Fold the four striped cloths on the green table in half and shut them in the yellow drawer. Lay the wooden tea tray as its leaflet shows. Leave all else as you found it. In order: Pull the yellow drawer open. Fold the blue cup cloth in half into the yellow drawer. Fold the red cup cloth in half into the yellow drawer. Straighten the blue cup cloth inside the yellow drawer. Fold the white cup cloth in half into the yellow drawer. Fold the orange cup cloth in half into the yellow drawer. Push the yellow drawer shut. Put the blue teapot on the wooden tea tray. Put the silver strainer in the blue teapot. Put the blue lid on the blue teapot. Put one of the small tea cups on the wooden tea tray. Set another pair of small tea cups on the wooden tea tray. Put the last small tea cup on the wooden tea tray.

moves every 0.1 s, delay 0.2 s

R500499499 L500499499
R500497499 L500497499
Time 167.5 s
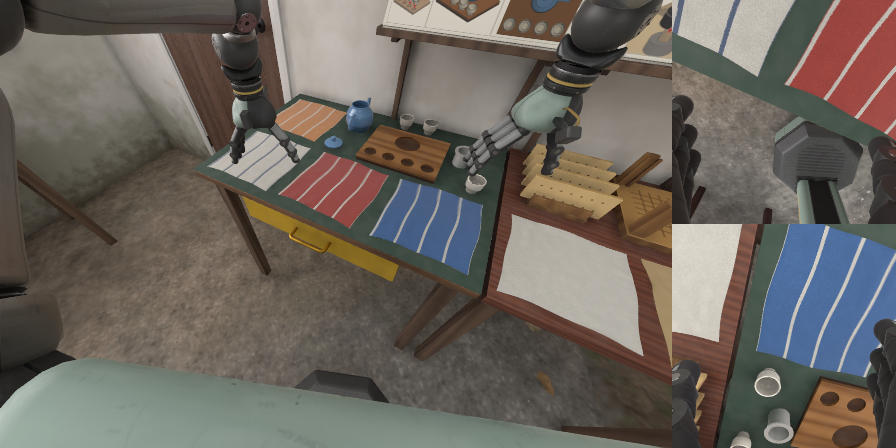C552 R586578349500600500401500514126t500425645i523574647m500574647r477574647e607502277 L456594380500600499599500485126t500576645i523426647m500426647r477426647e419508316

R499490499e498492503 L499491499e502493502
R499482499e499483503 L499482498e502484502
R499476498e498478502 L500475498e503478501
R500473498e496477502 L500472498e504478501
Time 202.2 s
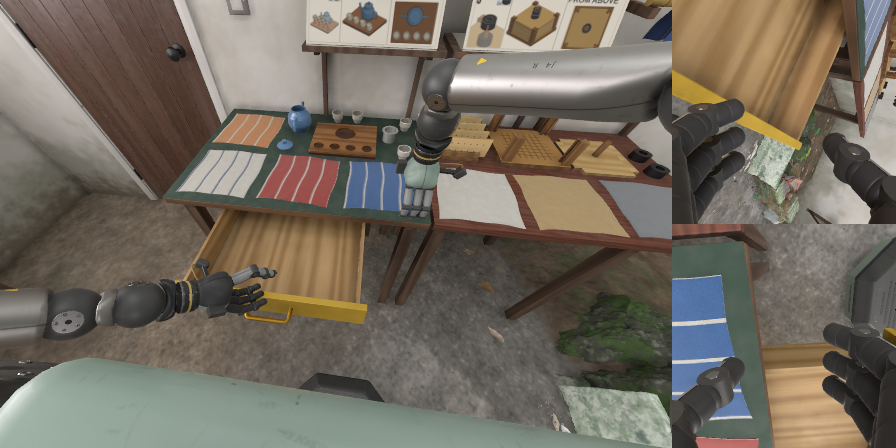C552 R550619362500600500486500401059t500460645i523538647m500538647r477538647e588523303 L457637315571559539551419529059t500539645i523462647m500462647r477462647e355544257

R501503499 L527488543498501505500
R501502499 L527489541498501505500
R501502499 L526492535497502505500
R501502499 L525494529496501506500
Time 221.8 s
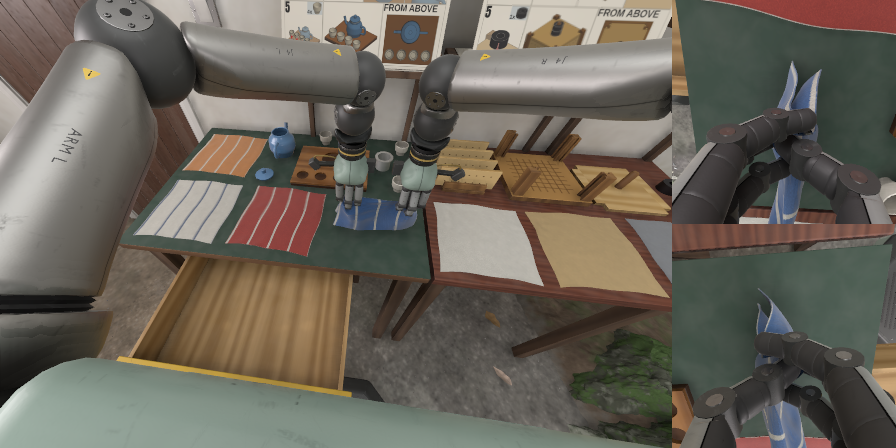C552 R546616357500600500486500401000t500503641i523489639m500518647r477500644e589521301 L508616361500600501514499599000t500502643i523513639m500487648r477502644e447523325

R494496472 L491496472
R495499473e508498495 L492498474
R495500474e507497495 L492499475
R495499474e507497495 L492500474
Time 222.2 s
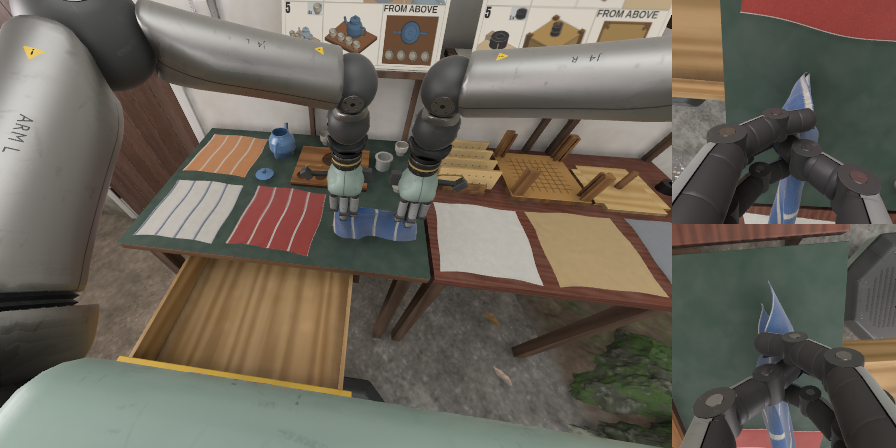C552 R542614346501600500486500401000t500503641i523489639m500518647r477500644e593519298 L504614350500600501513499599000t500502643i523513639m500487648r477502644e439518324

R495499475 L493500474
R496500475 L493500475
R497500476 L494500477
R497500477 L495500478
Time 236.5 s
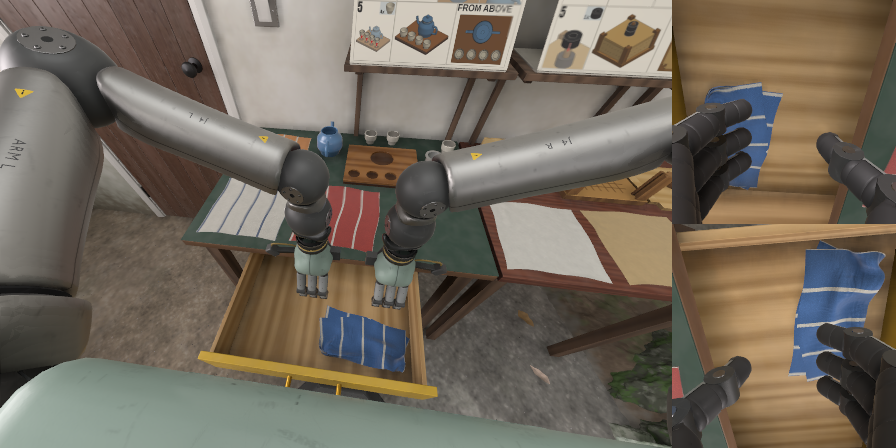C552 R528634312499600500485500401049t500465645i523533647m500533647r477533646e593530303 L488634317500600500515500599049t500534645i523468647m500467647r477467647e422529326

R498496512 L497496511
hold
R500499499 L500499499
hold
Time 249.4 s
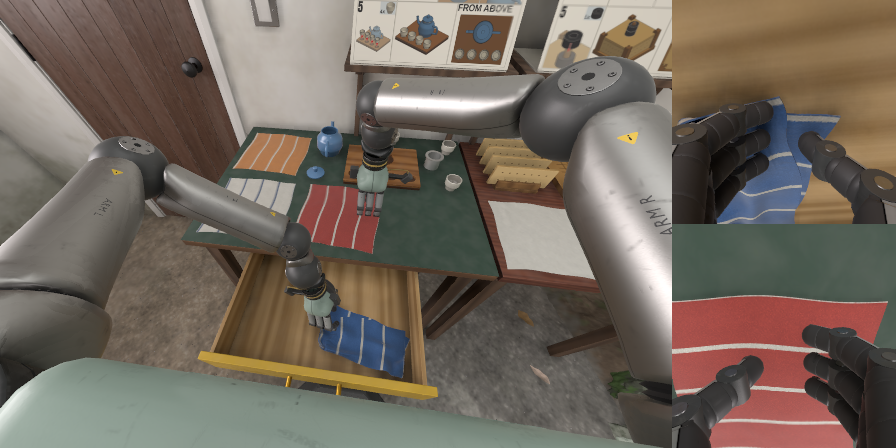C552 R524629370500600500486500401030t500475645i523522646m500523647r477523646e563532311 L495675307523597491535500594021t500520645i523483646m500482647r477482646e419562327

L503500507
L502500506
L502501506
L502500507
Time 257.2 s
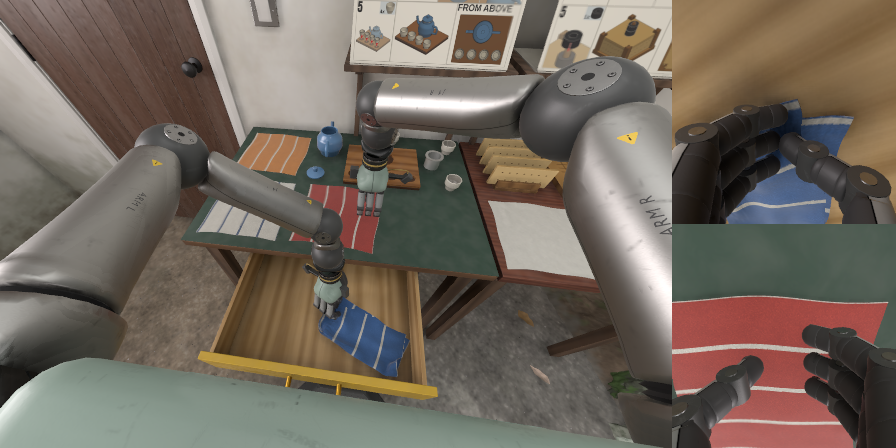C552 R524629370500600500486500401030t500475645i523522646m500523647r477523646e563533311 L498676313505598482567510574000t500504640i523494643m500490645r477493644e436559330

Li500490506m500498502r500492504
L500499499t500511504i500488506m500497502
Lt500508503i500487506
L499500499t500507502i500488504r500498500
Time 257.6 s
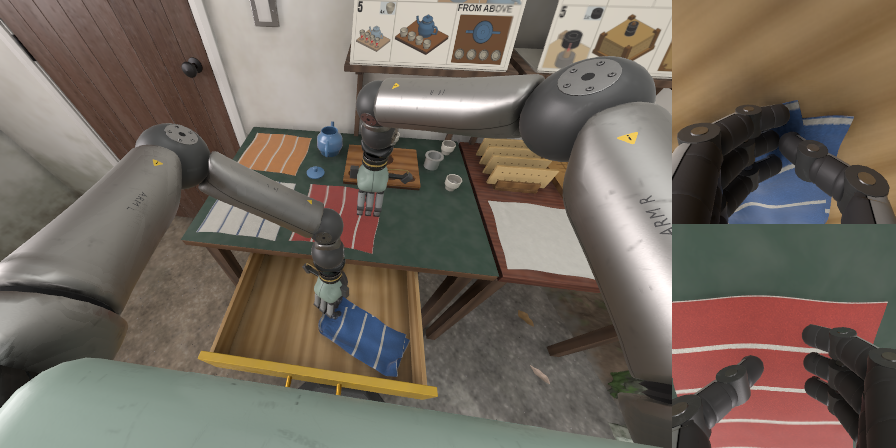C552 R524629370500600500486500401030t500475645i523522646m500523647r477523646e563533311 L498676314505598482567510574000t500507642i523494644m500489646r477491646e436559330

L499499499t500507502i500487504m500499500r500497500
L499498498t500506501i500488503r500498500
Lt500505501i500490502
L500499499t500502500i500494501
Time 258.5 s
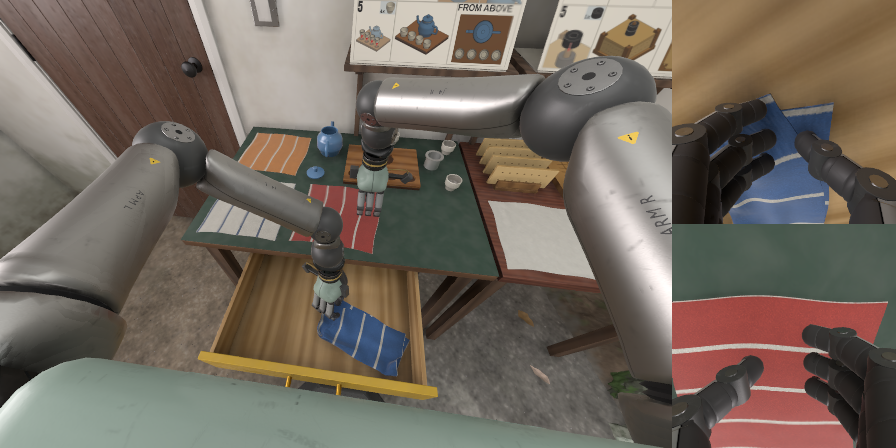C552 R524629370500600500486500401030t500475645i523522646m500523647r477523646e563532311 L498675313505598481567510574013t500517645i523478649m500486647r477486647e435558330

L502498502501496500500t500508500m500491500r500491500
L502498502501495500500
L502499502501495500500
L502499501500495500500i500499500
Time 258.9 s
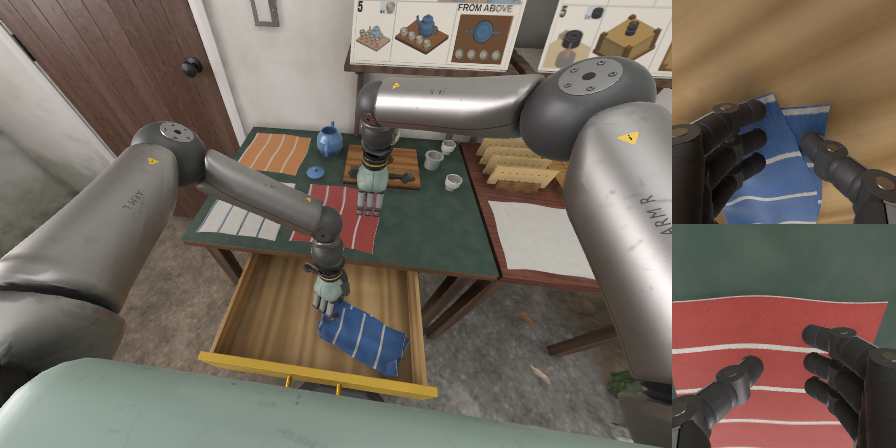C552 R524629370500600500486500401030t500475645i523522646m500523647r477523646e563532311 L498675314506598483563510577027t500523645i523477647m500478647r477478647e435558330

L502498501500495500500
L502498501501496500500
hold
L501499500500499500500
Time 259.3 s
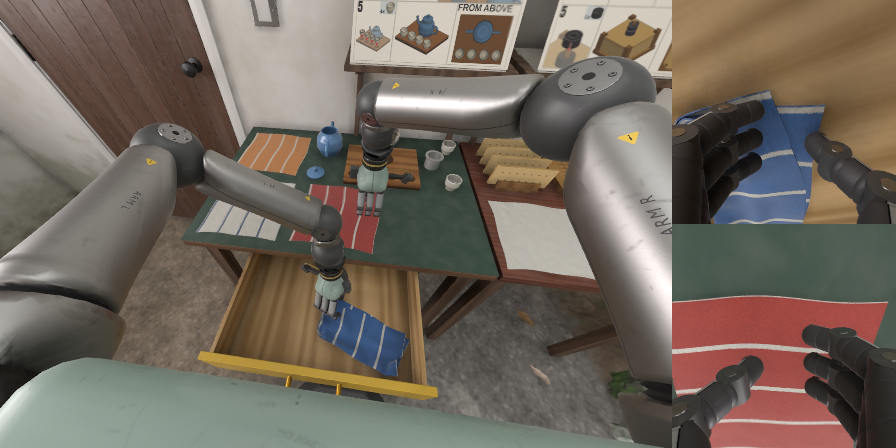C552 R524629370500600500486500401030t500475645i523522646m500523647r477523646e563532311 L499674315508598484557509581031t500525645i523476647m500476647r477476647e434559330

hold
hold
L498500497501498500500
L496501495501497500500
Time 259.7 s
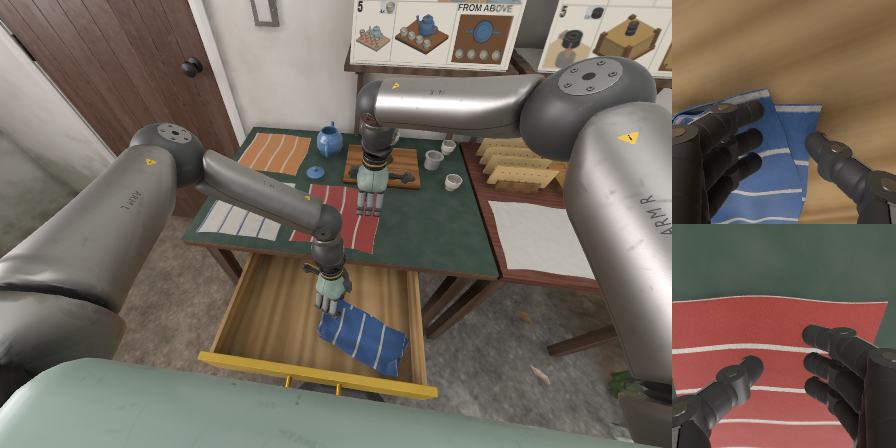C552 R524629370500600500486500401030t500475645i523522646m500523647r477523646e563532311 L499674315508598484556509582031t500525645i523476647m500476647r477476647e434559330

L496501494500497500500
L498501496
L500502498
L500503499
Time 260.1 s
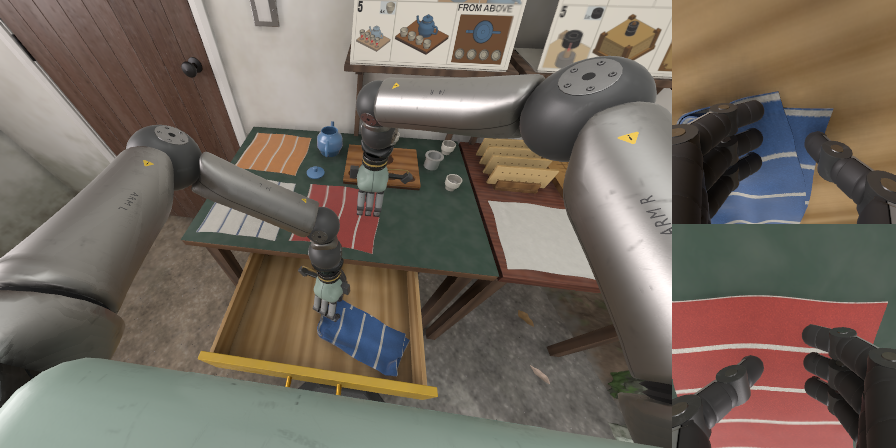C552 R524629370500600500486500401030t500475645i523522646m500523647r477523646e563532311 L498675314508598485553509584031t500525645i523476647m500476647r477476647e433559330

hold
hold
L500500499t500501500
L500501499
hold
L500502499
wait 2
Lt500502501
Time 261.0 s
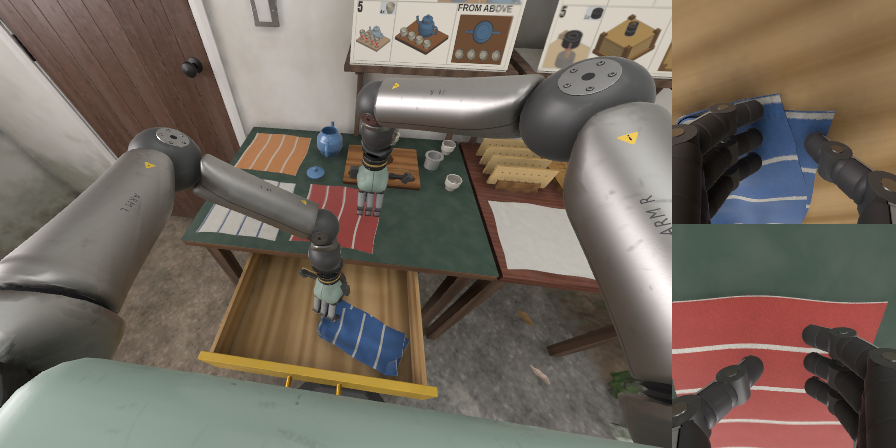C552 R524629370500600500486500401030t500475645i523522646m500523647r477523646e563532311 L498676314508599485553508585031t500525645i523476647m500476647r477476647e433560330

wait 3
L500502499t500500501i500501500r500501500
L501502500500501501500t500494498i500504499m500504499r500504499
L501502501t500485495i500509498m500508498r500509498
L501502501499500501500t500475490i500514496m500514496r500514496
L502502501499500501500t500471486i500517495m500516495r500516495
L502501501t500478489i500514496m500514496r500513496
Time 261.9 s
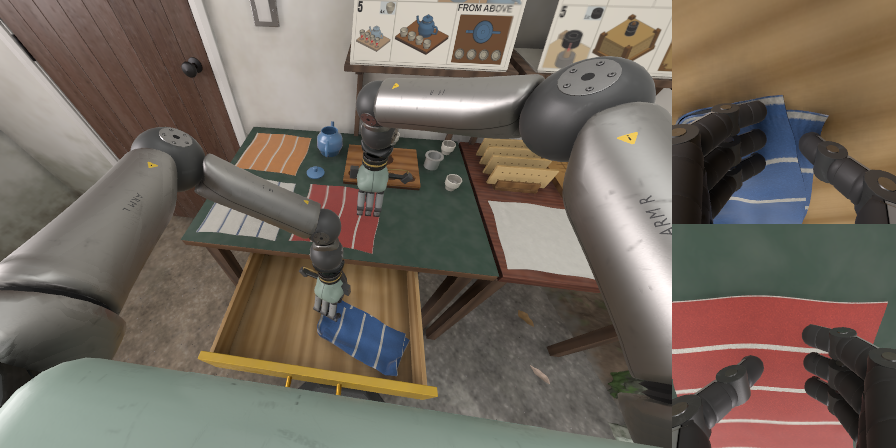C552 R524629370500600500486500401030t500475645i523522646m500523647r477523646e563533311 L498676314507599485553509584013t500514641i523482645m500483645r477483645e434560330

L501500500500500501500t500515507i500494503m500494503r500494503
L500499499500500500500t500520510i500489505
hold
Li500490504
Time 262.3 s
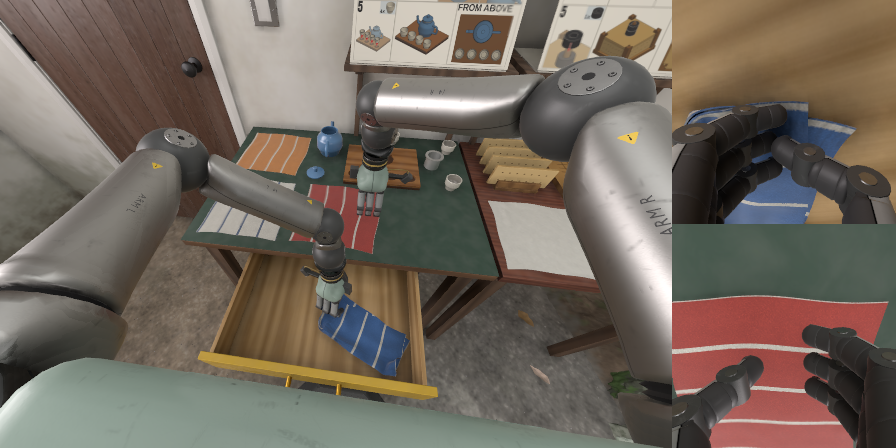C552 R524629370500600500486500401030t500475645i523522646m500523647r477523646e563532311 L499676315506599484553510584000t500504638i523491643m500487645r477490644e435561330

Lt500506502i500491503
Lt500506502i500491503
L500500499t500507502i500491503
L500493499t500508502i500491503
L500487499501501500500t500508502
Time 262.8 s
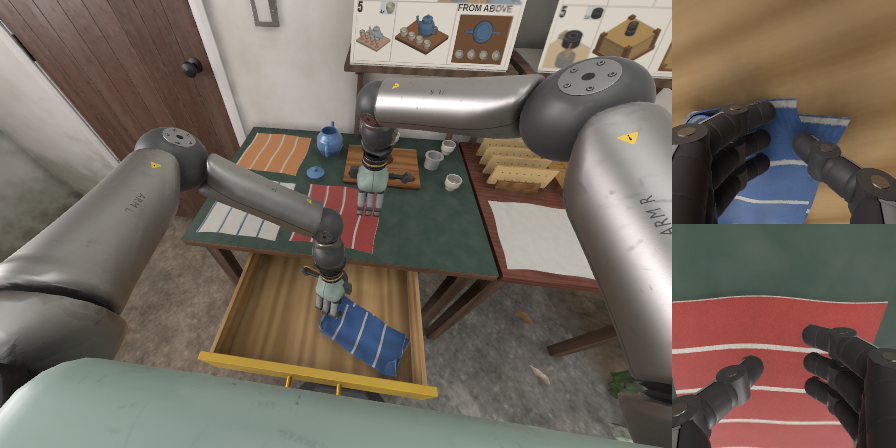C552 R524629370500600500486500401030t500475645i523522646m500523647r477523646e563532311 L499676315506599484553510584016t500516644i523484646m500482646r477483646e435560330

L500485499502505500500t500503501i500499500
L499487497504508501500t500499500i500504498
L499489497505510501500t500497499i500505498
L498490497505511501500
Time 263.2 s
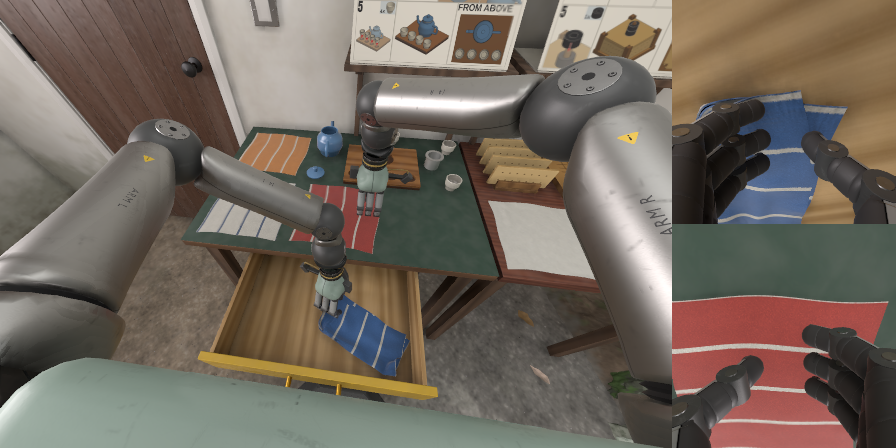C552 R524629370500600500486500401030t500475645i523522646m500523647r477523646e563532311 L499671315506599486557508582023t500523646i523477648m500482646r477483646e435557330

L497491497505511502500
L496492497505511502500t500499500
L496494496505511501500i500501500
L496496496504510501500
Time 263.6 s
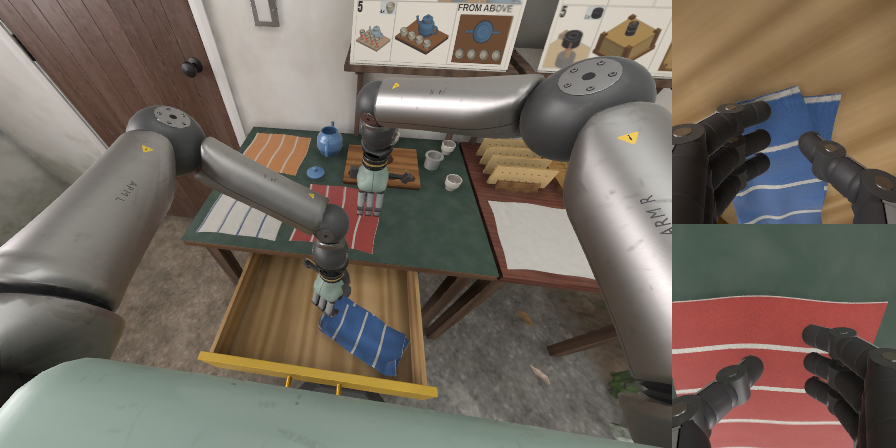C552 R524629370500600500486500401030t500475645i523522646m500523647r477523646e563532311 L498667314502600493570504572020t500520645i523481646m500482646r477483646e437552331

L496497497504508501500
L496498497503506501500
L498499498502504500500
hold
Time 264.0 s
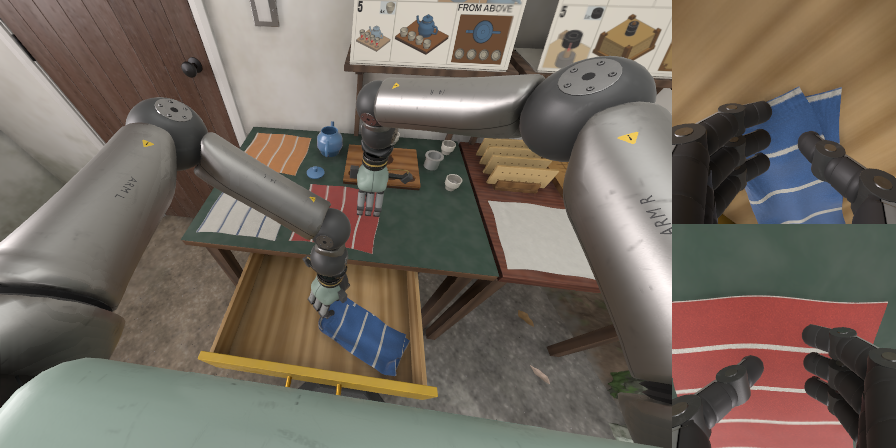C552 R524629370500600500486500401030t500475645i523522646m500523647r477523646e563532311 L496666313500600499579500562020t500520645i523482646m500482646r477483646e439550331

hold
Li500499501r500498501
Lt500509503i500485504m500490503r500484504
Lt500525505i500456503m500472505r500455503
Lt500546503i500430491m500454503r500430491
Lt500547499i500436484m500453498r500436484
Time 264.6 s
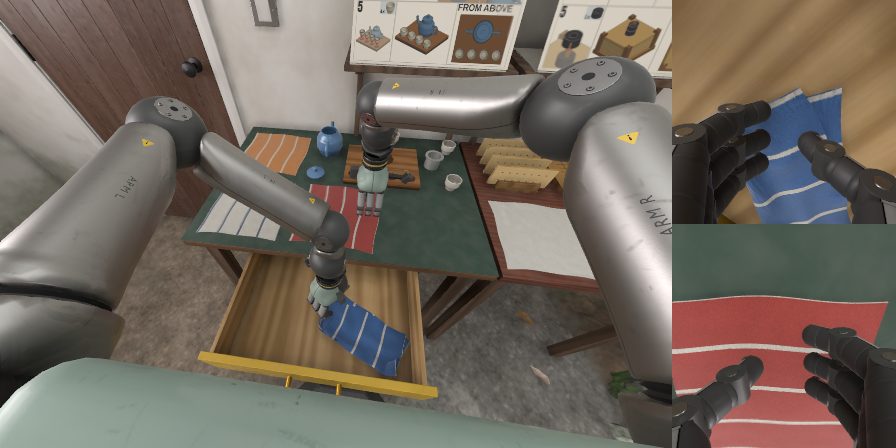C552 R524629370500600500486500401030t500475645i523522646m500523647r477523646e563532311 L495666313500600500580500560022t500521645i523479648m500481647r477479648e439549331

Lt500535496i500460484m500467495r500460484
Lt500521494i500482489r500482489
Lt500511496i500488491r500489491
Li500491493r500491493
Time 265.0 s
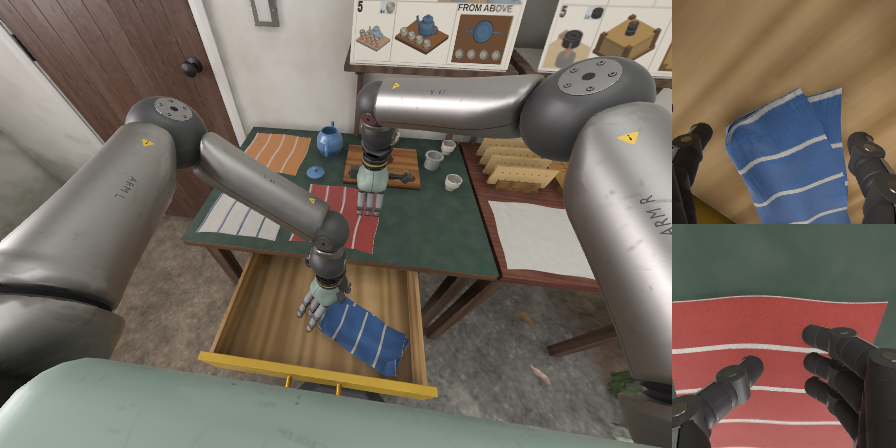C552 R524629370500600500486500401030t500475645i523522646m500523647r477523646e563532311 L495666313500600500580500560115t500565649i523410639m500432649r477410639e439549331

Lt500501499m500501500
L500500499500500501500t500496500m500505500
L500500500501500501500t500492500m500509500
L501501500t500490500m500510500
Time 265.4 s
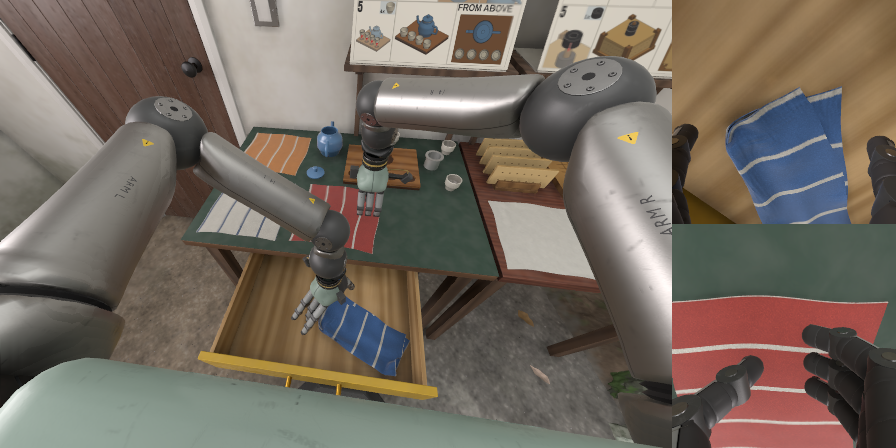C552 R524629370500600500486500401030t500475645i523522646m500523647r477523646e563532311 L495666313500600500580500560126t500575645i523399630m500427647r477398630e439549331

L501501500501500501500t500490499m500510499
L500501500501501501500t500491499m500510499
L500501501501501501500t500493499m500510499
L501501501502500501500t500494500m500511500
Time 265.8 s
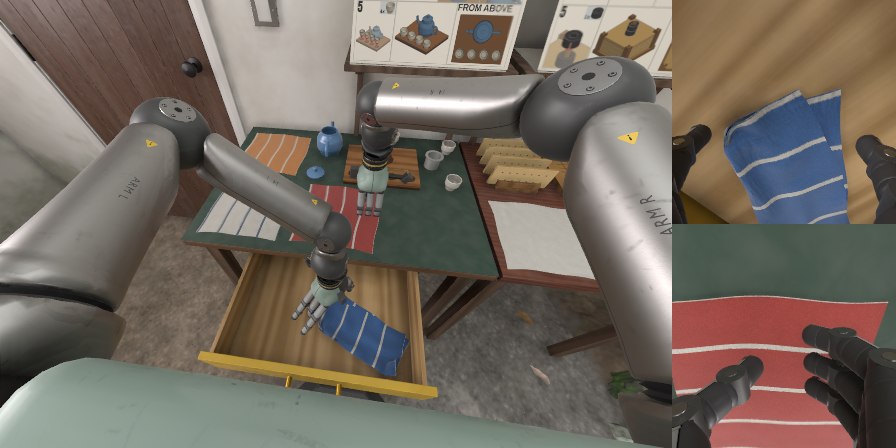C552 R524629370500600500486500401030t500475645i523522646m500523647r477523646e563532311 L496666313499600501580500560109t500564646i523398630m500438647r477397629e440550331

L501500501502500501500t500494500m500511500
L501500501501500502500t500493500m500512500
L501501501501500502500t500492500m500512500
L501502501502501501500t500491500m500512500
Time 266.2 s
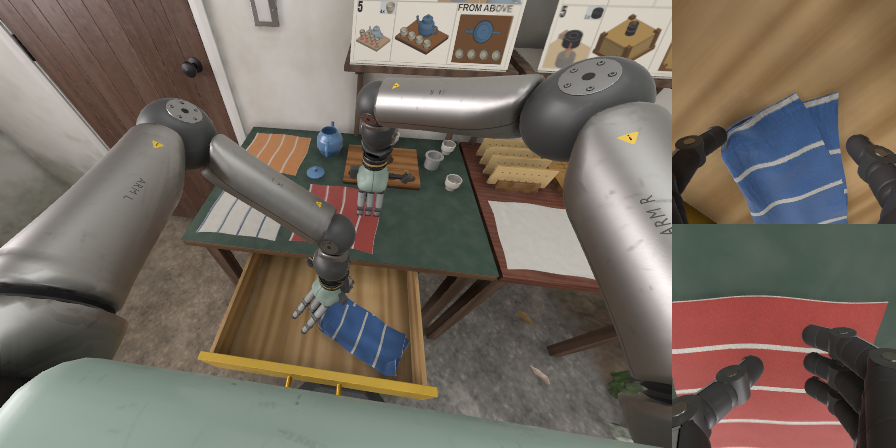C552 R524629370500600500486500401030t500475645i523522646m500523647r477523646e563532311 L496667314498600503581500559089t500557645i523398630m500450646r477397629e442550331

L501501501502501501500t500491500m500512500
L501501501502500501500t500491500m500512500
L501501501502500501500t500491500m500512500
L501501501502501502500t500491500m500512500
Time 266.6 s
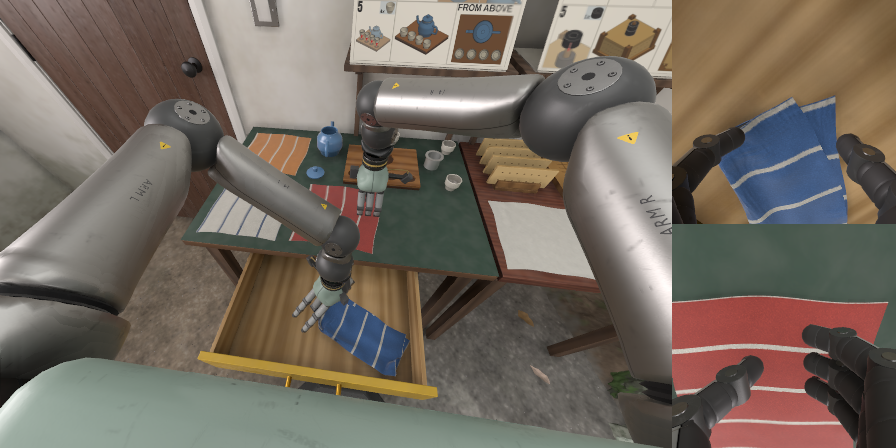C552 R524629370500600500486500401030t500475645i523522646m500523647r477523646e563532311 L496668315496600506581500558067t500549645i523398630m500464646r477397629e445550330

L501501501t500491500m500511500
L501502501501500501500t500490500m500505500
L501502501502500501500t500489500m500505500
L501501501502501502500t500488500
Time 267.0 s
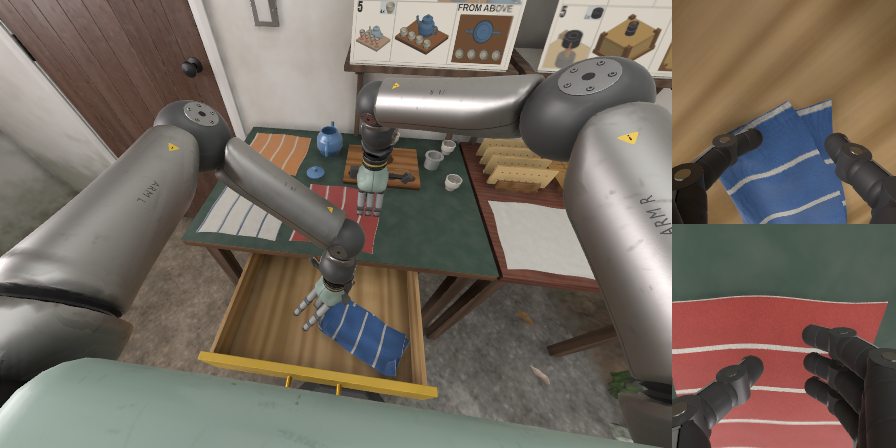C552 R524629370500600500486500401030t500475645i523522646m500523647r477523646e563532311 L496668316494599508582501558044t500540645i523398630m500477646r477397629e448551330

L501501502502501502500t500488500m500502500
L500501502502500502500t500496500m500502500e509499499
L500502502502500501500t500491497i500501501m500515495r500502502
L501501501502501501500t500498500i500500499m500500501r500501500
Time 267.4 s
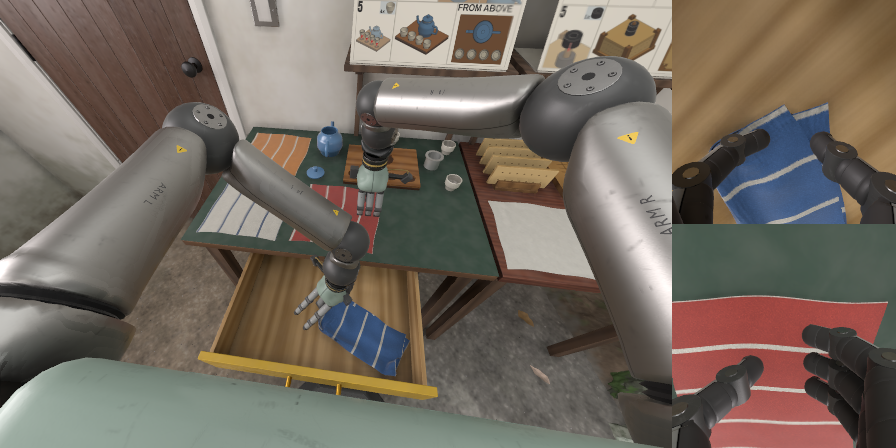C552 R524629370500600500486500401030t500475645i523522646m500523647r477523646e563532311 L497669317491599511582501557028t500528645i523398630m500482646r477397629e450551330

L501501501502501501500t500495500m500498501
L501502501502500502500t500492498i500501500m500506497r500501500
L501502501502500502500t500497500i500498498m500496500r500498498
L501501501i500498498r500498498
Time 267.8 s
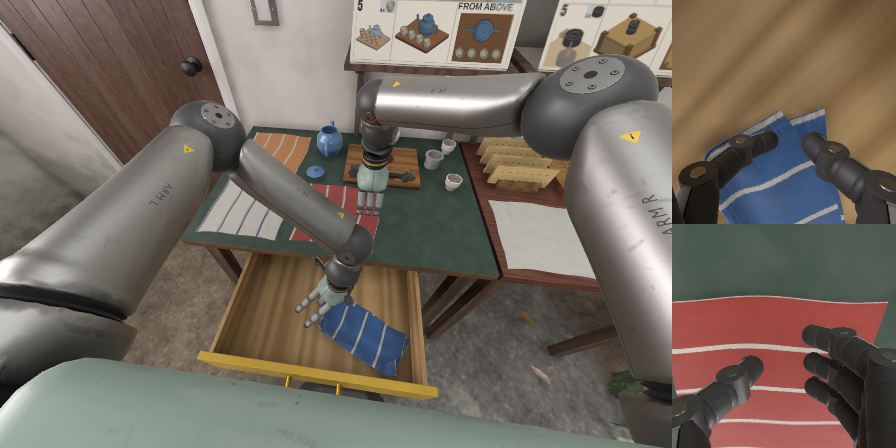C552 R524628370500600500486500401030t500475645i523522646m500523647r477523646e563532311 L497670318490599513582501557019t500523645i523400631m500486646r477400632e453550330

L501501502502501501500i500498498r500495496
L501501502t500501501
L501501501502500502500i500495495
L500501501m500499501
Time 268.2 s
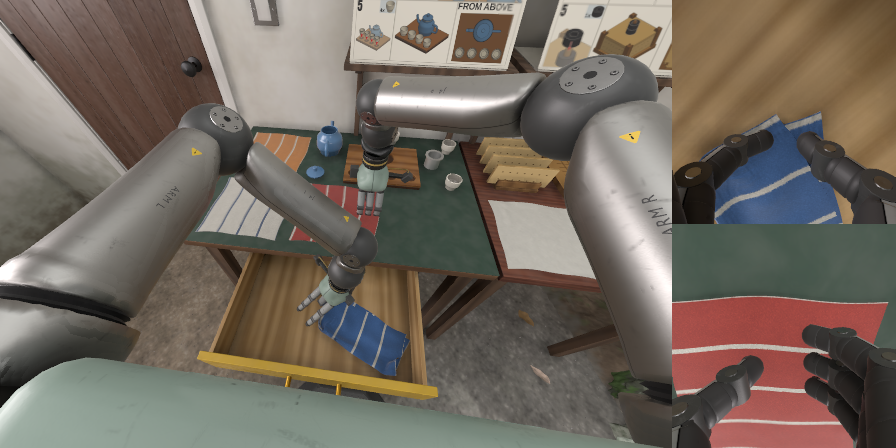C552 R524628370500600500486500401030t500475645i523522646m500523647r477523646e563532311 L497671319488598516583501556018t500519644i523403634m500483646r477402634e456551329

L500501500501501501500r500498498
L501501501502501501500
L501501501
L501501501501500501500r500498498
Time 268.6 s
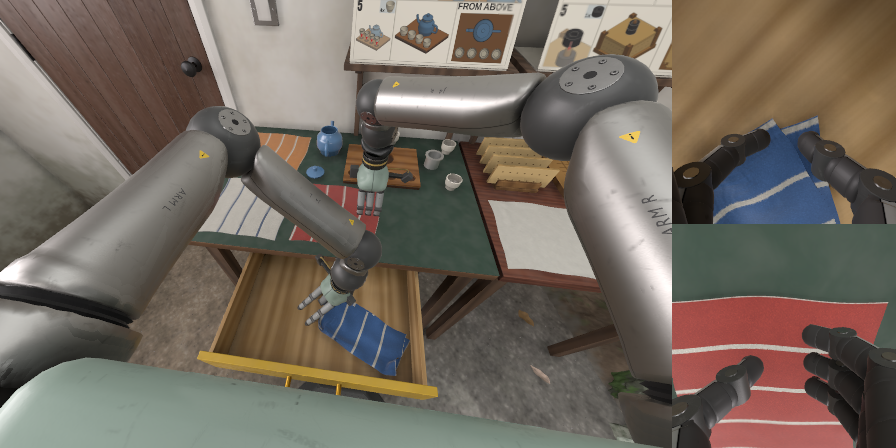C552 R524628370500600500486500401030t500475645i523522646m500523647r477523646e563532311 L498672320486597518583502555021t500520645i523402634m500482647r477399630e459552328

L500501501501500501500
L500500501501500501500r500497497
L500500500502500501500
L501500500
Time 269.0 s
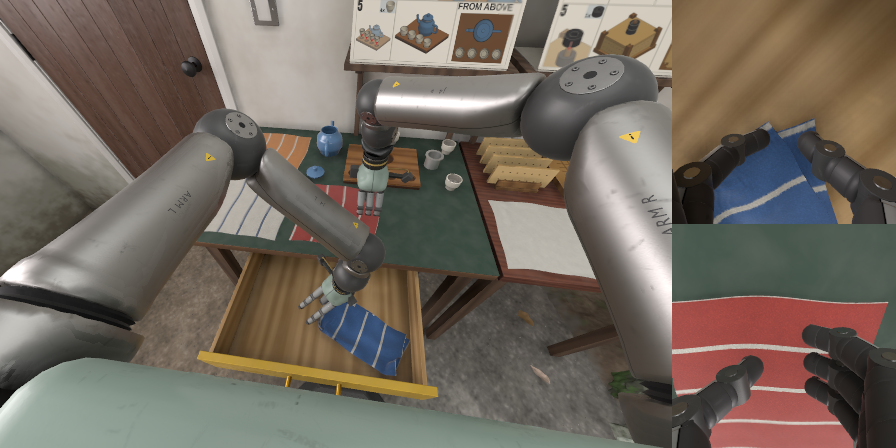C552 R524628370500600500486500401030t500475645i523522646m500523647r477523646e563532311 L498672320484597520583502555021t500520645i523402633m500482647r477399631e460553328

L501501500501501501500
hold
hold
hold
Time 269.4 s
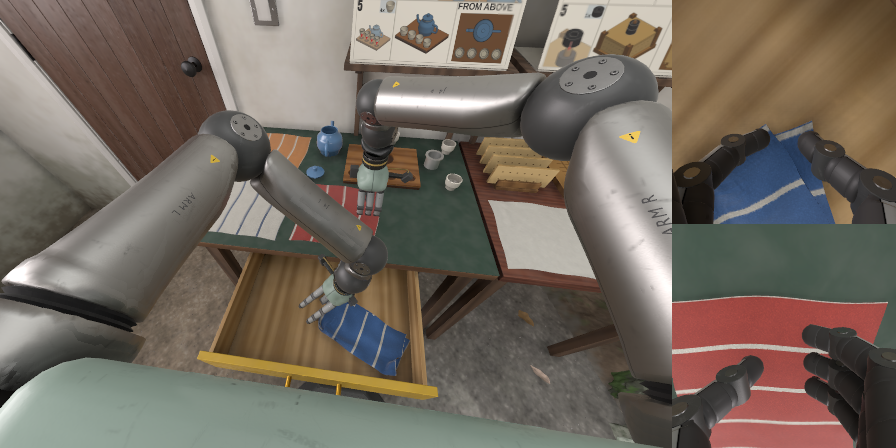C552 R524628370500600500486500401030t500475645i523522646m500523647r477523646e563532311 L498673321483596522584502555021t500520645i523402633m500482647r477399631e463553328

L500500499
L500502499
L500503500
L499504500
L499503499
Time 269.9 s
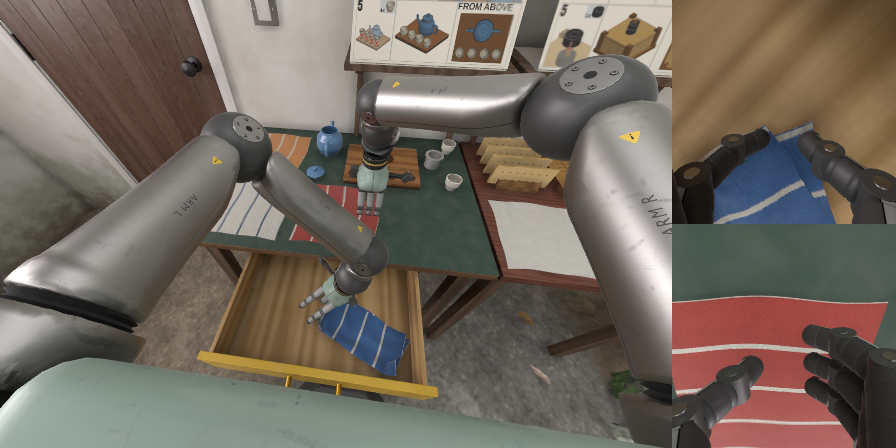C552 R524628370500600500486500401030t500475645i523522646m500523647r477523646e563532311 L498673321483596522584502555021t500520645i523402633m500482647r477399631e463554328

L500502499
L500501500
hold
hold
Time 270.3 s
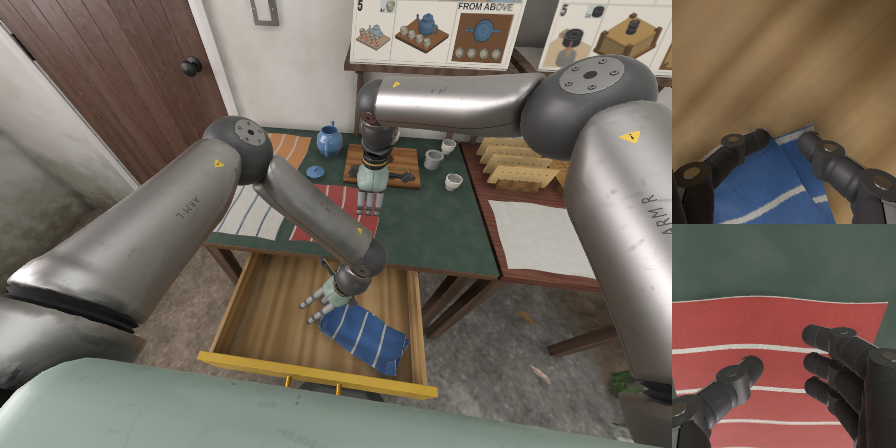C552 R524628370500600500486500401030t500475645i523522646m500523647r477523646e563532311 L498675321483596522584502555021t500520645i523402633m500482647r477399631e463555328

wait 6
L499500499
L499501499
L500502499
L500502499
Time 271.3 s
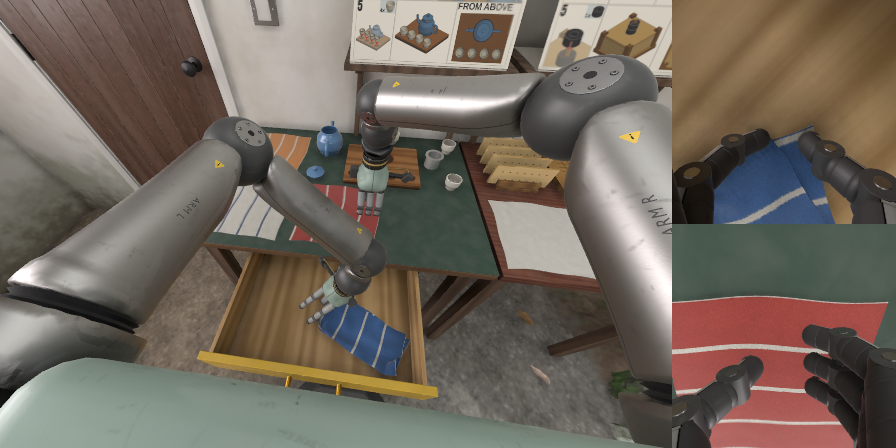C552 R524628370500600500486500401030t500475645i523522646m500523647r477523646e563532311 L498675321483596522584502555021t500520645i523402633m500482647r477399631e463555328

L500503499
hold
L499502499
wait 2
L498501497499500499500t500502501m500501500
L496501495497499498500
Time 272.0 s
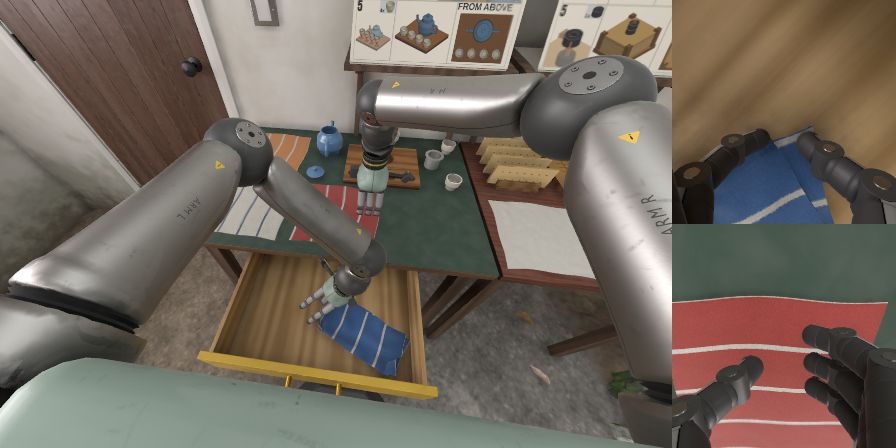C552 R524628370500600500486500401030t500475645i523522646m500523647r477523646e563532311 L498676321483596522584502555020t500519644i523402633m500482647r477399631e463555328

L495502493495498498500
L495502492495497498500
L494502491495496498500
L494502491495496497500t500498500
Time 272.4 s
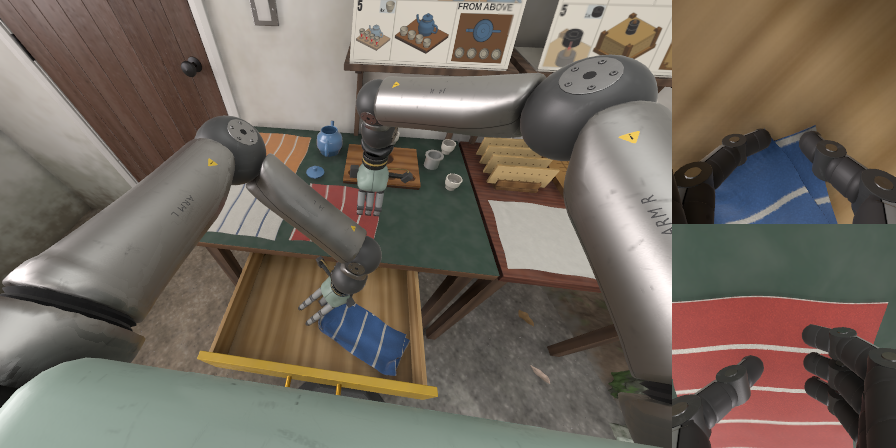C552 R524628370500600500486500401030t500475645i523522646m500523647r477523646e563532311 L497676320486597519583501556021t500521645i523402633m500482647r477399631e459555328

L494502491494496497500
L494502492495496497500t500497500
L494502491495495497500
L494502491495495497500t500497500
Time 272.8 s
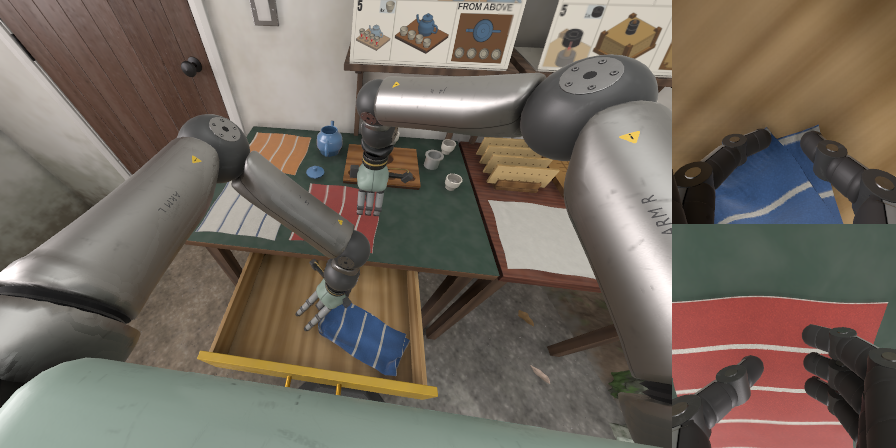C552 R524628370500600500486500401030t500475645i523522646m500523647r477523646e563532311 L495676318489599512579501561022t500522645i523402633m500482647r477399631e452555330

L494502491495496497500t500497500
L494502491495496497500t500497499
L494502491495496497500
L495502491495496497500
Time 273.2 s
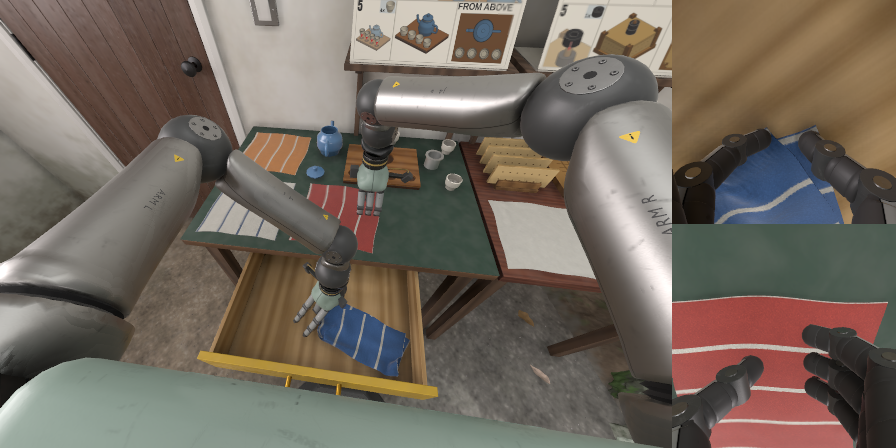C552 R524628370500600500486500401030t500475645i523522646m500523647r477523646e563532311 L493676315494600505575501566020t500520645i523402633m500482647r477399631e445556330

L496502493497497498500
L498501495498498499500m500499500
hold
Lt500501501
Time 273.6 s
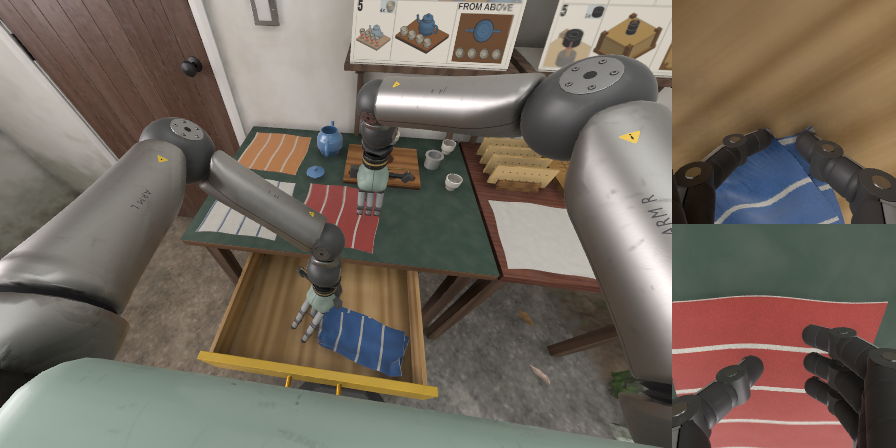C552 R524628370500600500486500401030t500475645i523522646m500523647r477523646e563532311 L492676312498600499571502570017t500518644i523402633m500483647r477399631e439557331

hold
L500502498500503500500t500499500m500503499r500498498
L500502497500509500500t500494498i500497498m500511496r500500499
L500502497499512500500t500487495i500499500m500522491r500502502
